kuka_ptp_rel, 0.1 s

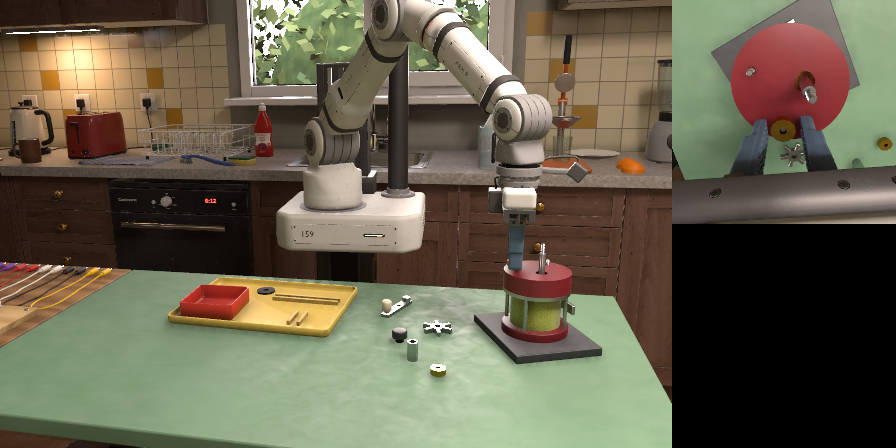R joints -38 43 81 0 56 131, 556 385 131, 0 0 -100, 100 -6 0, 30. Torso joints 535. Base. Camera 1568 271 438, -96 -17 -24, -17 99 -2

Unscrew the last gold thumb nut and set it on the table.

GRIP(0.3)
